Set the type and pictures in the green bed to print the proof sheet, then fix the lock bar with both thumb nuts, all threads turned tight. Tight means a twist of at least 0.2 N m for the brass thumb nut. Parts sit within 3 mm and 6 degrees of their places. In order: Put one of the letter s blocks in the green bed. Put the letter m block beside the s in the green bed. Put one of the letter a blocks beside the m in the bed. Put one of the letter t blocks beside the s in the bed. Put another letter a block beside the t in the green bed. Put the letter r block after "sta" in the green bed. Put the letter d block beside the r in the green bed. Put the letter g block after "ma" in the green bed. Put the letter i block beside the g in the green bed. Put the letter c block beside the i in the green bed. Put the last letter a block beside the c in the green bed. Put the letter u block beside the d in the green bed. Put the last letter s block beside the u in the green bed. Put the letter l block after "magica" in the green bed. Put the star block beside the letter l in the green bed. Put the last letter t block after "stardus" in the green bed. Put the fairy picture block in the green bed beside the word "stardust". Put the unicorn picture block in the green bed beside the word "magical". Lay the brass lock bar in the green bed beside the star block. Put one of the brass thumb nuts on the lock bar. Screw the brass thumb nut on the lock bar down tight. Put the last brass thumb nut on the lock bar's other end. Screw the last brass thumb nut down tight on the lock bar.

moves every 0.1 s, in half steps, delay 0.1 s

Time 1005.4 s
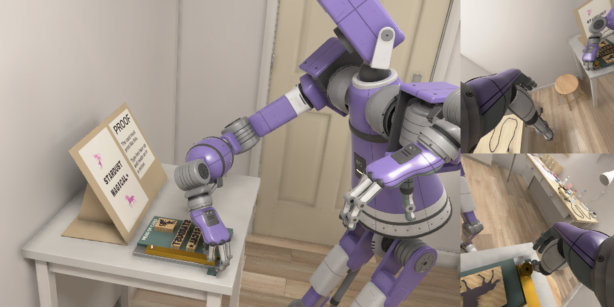C523 R504671484500600499559500419024t511533622i524573626m507572625r490541566e516619569 L573591417500600500599500517096t515512623i521394624m504394625r487393622e667566421

R502504528t502485502
R513504522t506489502
R519502516t509494501
R522500504t508500501
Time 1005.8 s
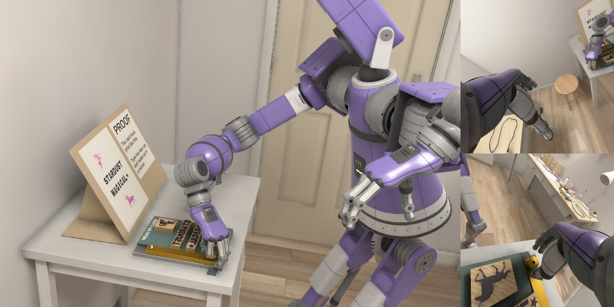C523 R504672489500600500559500419042t508515624i524573626m507572625r490541566e517620573 L572591417500600500599500517096t515512623i521394624m504394625r487393622e667566422

R522500495t506503500
R521500486t504505500e498500495
R515500478t502507500
R504500473t500508500
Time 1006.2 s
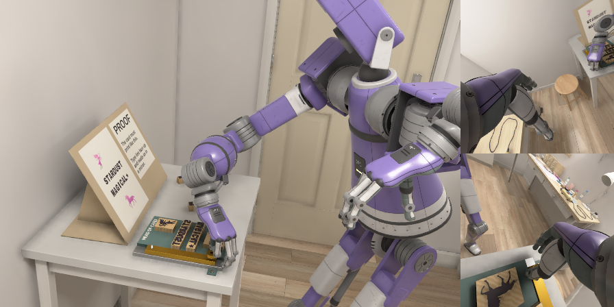C523 R509672488500600500559500419045t518513625i524573626m507572625r490541566e518620574 L572591417500600500599500517096t515512623i521394624m504394625r487393622e667566422

R494500472t497510499
R482498478t495509499
R472498488t492507499
R469498500t490502499
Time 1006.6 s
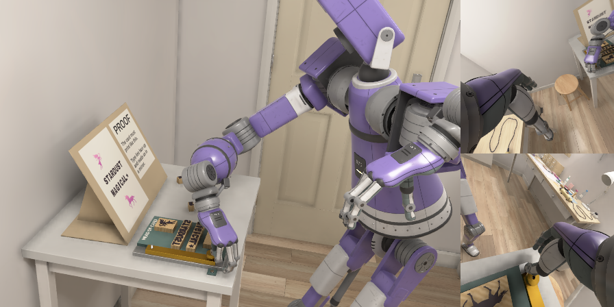C523 R509672484500600500559500419034t523524624i524573626m507572625r490541566e517620570 L573591417500600500599500517096t515512623i521394624m504394625r487393622e667566422

R471502510t490496500
R477504520t492491501
R483504525t495487502
R493504528t499485503
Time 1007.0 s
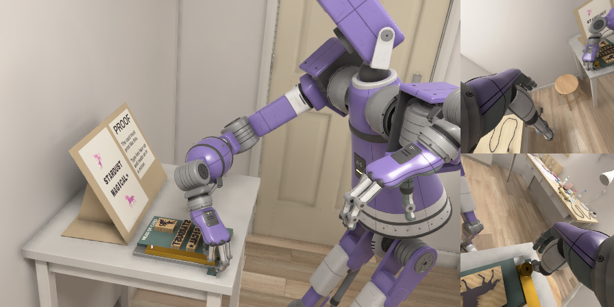C523 R504671484500600499559500419024t512533622i524573626m507572625r490541566e516619569 L573591417500600500599500517096t515512623i521394624m504394625r487393622e667566422

R503504526t503485503
R508504524t507488502
R505502521t509494501
R501500512t508499500
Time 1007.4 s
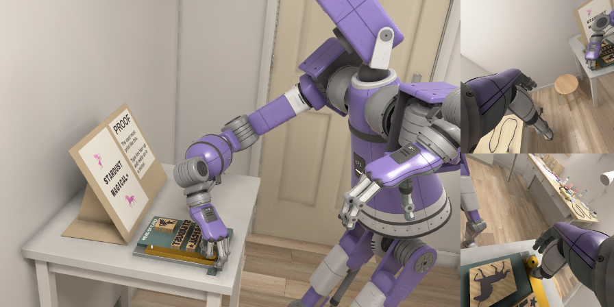C523 R504672489500600500559500419041t509516625i524573626m507572625r490541566e516619573 L572591417500600500599500517096t515512623i521394624m504394625r487393622e667566421

Rt503504500
Rt501506500
hold
hold
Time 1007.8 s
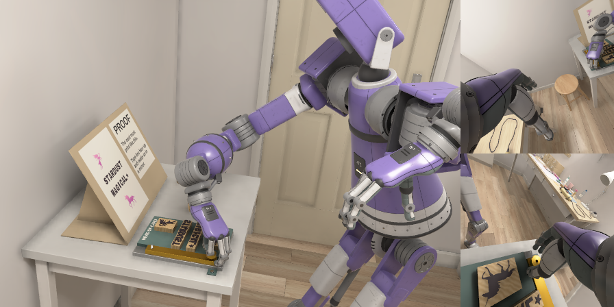C523 R504672490500600500559500419040t516518625i524573626m507572625r490541566e517619574 L572591417500600500599500517096t515512623i521394624m504394625r487393622e667566422

R505500498t499502500
R515500496t499502499
R523500494t499503499
R525500490t501505499
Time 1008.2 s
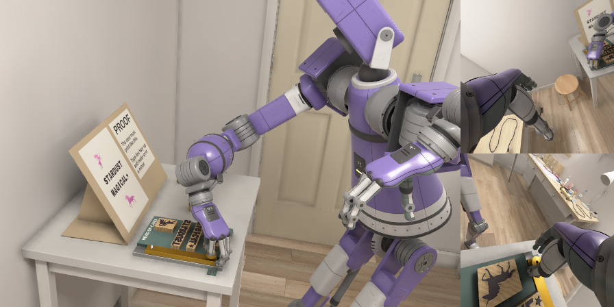C523 R505672490500600500559500419040t514518625i524573626m507572625r490541566e517620575 L572591417500600500599500517096t515512623i521394624m504394625r487393622e667566422

R522500482t502508499
R520500474t501510499
R510500471t499512499
R495500469t496512498
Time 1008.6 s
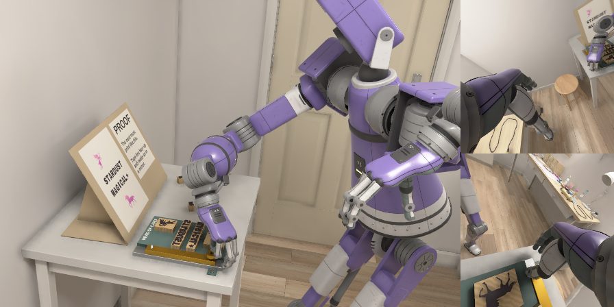C523 R509672488500600500559500419042t519516625i524573626m507572625r490541566e518621573 L572591417500600500599500517096t515512623i521394624m504394625r487393622e667566422

R482498478t494507499
R472498488t492503499
R472502502t494498500
R475502510t495494501
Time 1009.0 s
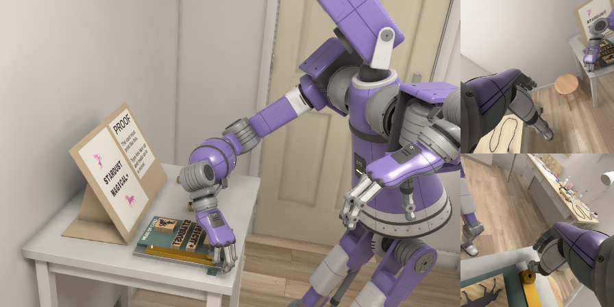C523 R507672483500600500559500419027t516531623i524573626m507572625r490541566e517620569 L573591417500600500599500517096t515512623i521394624m504394625r487393622e667566421

R480504517t497491502
R486504524t499488502
R496504527t501486503
R505504527t504486502
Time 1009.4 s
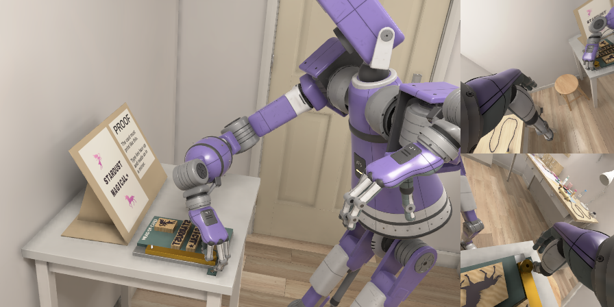C523 R503672485500600499559500419027t509530622i524573626m507572625r490541566e516619569 L572591417500600500599500517096t515512623i521394624m504394625r487393622e667566421

R515504523t508489502
R522502515t510495501
R525500504t508500501
R523500494t505503500
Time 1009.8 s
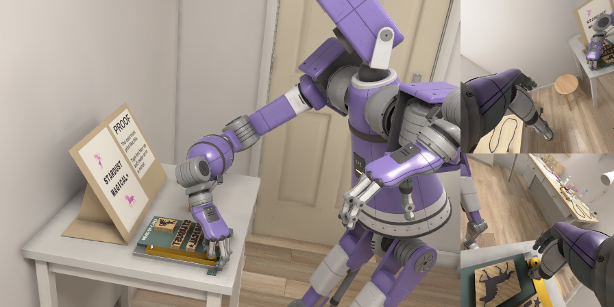C523 R505672489500600500559500419044t513514625i524573626m507572625r490541566e517620574 L572591417500600500599500517096t515512623i521394624m504394625r487393622e667566422

R518502487t503505500
R515500478t501506499
R506500474t498507499
R494498472t496508499e493492474
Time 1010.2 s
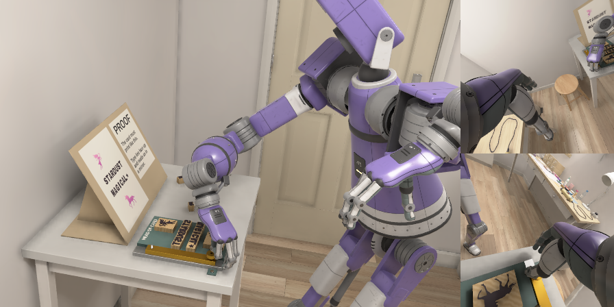C523 R509672487500600500559500419043t520515625i524573626m507572625r490541566e518621573 L572591417500600500599500517096t515512623i521394624m504394625r487393622e667566422

R481498479t494507499
R472500488t492505499
R469502500t490500500
R470502512t489495501
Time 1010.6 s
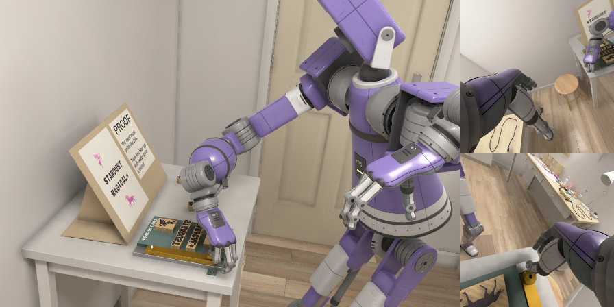C523 R508672483500600500559500419029t522528623i524573626m507572625r490541566e517620569 L573591417500600500599500517096t515512623i521394624m504394625r487393622e667566422

R477504520t491490502
R483504525t494487502
R493504528t499485502
R505504527t502486502
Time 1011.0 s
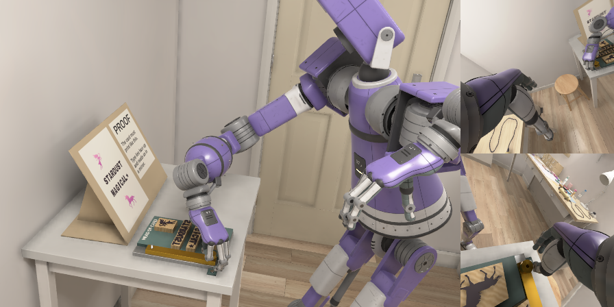C523 R503672485500600499559500419028t509529623i524573626m507572625r490541566e516619570 L572591417500600500599500517096t515512623i521394624m504394625r487393622e667566422

R514504521t506489502
R520502514t509494501
R522500504t508500501
R522500495t506504500
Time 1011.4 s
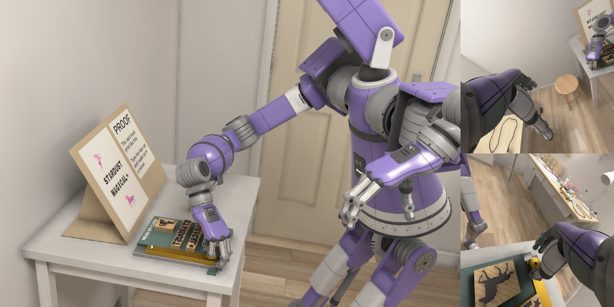C523 R505672489500600500559500419045t511513625i524573626m507572625r490541566e517620574 L572591417500600500599500517096t515512623i521394624m504394625r487393622e667566422

R520500487t504506500
R515500478t502507500
R506500474t499509499
R495500470t497510499
